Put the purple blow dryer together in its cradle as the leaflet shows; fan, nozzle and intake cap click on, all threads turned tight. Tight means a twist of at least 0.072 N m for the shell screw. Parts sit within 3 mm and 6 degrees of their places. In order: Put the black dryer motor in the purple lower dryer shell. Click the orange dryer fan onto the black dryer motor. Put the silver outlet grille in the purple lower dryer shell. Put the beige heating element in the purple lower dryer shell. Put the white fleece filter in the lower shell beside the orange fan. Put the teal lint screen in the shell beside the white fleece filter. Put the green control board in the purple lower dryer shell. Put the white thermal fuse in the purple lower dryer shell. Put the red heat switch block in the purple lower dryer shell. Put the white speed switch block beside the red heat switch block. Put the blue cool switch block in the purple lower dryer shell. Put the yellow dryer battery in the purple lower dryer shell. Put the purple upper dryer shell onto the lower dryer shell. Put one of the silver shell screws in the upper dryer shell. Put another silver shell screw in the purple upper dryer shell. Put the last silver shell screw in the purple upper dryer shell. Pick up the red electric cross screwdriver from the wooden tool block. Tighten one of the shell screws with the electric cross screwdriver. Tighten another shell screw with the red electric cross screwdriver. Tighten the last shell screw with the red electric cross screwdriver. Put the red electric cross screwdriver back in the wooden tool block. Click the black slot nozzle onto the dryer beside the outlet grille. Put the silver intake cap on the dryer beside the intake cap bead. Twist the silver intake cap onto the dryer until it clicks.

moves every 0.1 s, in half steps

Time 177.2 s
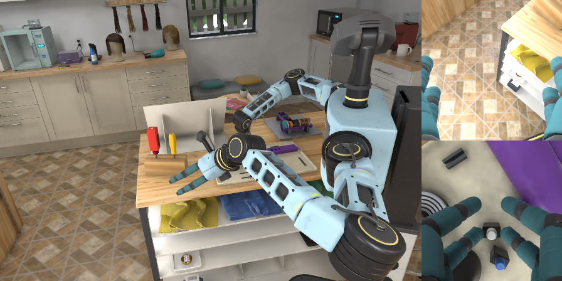C527 R532683573513593535594500465018t519482631i519517631m481517631r481483631e589602584 L482616432437561549561500579112t519566631i519434631m481434631r481566631e559598344

R502500500
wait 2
Rm500490499r500510499
hold
Rm500490499r500509499
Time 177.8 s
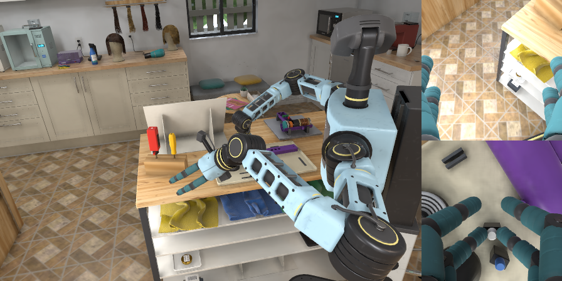C527 R532683573513593535594500465018t519482631i519517631m481512631r481488631e589602584 L482616432437561549561500579112t519566631i519434631m481434631r481566631e559598344

Rm500490499r500510499
Rm500489498r500512498
Rm500488497r500512497
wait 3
R502496502
